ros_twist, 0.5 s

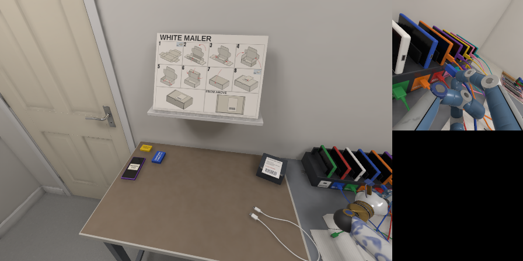R 550 -494 121, 58 -82 -1, -82 -58 -4, 11, tips 0 27 99, 7 1 144, -6 1 144. Base. Camera 26 165 725, 79 13 -60, 17 -99 0

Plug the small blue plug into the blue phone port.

twist: {linear: {x: 0.003, y: 0.001, z: -0.002}, angular: {x: -0.04, y: -0.01, z: 0.00}}
gripper: {position: 0.000}
thumb: {thumb_x: 0.000, thumb_y: 0.000, thumb_z: 0.000}
index: {index_x: 0.000, index_y: 0.000, index_z: 0.000}
middle: {middle_x: 0.000, middle_y: 0.000, middle_z: 0.000}
cmd_vel: {linear: {x: 0.000, y: 0.000}, angular: {z: 0.000}}
